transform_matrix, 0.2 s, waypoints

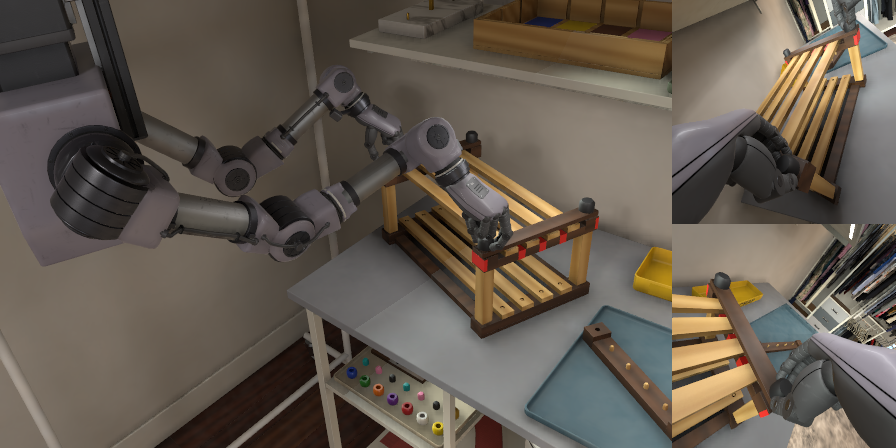R 663 -183 230, 0 0 -100, 55 -84 0, 21, tips 15 30 124, 22 65 125, 5 66 125, -11 40 61, -27 38 56. L 649 213 230, 0 0 -100, -81 59 0, 21, tips 14 -29 124, 22 -65 125, 5 -64 125, -11 -40 62, -27 -38 56. Base. Camera 86 -1014 924, 27 80 -54, 92 -38 -11
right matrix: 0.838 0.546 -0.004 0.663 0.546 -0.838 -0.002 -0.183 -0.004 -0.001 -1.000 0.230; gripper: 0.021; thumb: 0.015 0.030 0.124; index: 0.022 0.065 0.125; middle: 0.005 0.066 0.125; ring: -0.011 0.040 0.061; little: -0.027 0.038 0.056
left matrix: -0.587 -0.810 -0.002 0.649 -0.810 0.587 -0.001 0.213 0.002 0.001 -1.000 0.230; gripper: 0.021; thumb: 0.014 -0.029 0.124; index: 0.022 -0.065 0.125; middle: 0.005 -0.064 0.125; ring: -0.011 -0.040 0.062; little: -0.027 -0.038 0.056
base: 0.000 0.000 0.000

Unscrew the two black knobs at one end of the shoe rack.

right matrix: 0.488 0.873 -0.002 0.663 0.873 -0.488 -0.003 -0.184 -0.003 0.000 -1.000 0.229; gripper: 0.006; thumb: 0.017 0.049 0.117; index: 0.021 0.053 0.121; middle: 0.005 0.056 0.121; ring: -0.011 0.040 0.060; little: -0.027 0.038 0.054
left matrix: -0.138 -0.990 0.000 0.650 -0.990 0.138 0.000 0.212 0.000 0.000 -1.000 0.230; gripper: 0.006; thumb: 0.017 -0.051 0.117; index: 0.021 -0.053 0.121; middle: 0.005 -0.053 0.120; ring: -0.011 -0.040 0.060; little: -0.027 -0.038 0.055
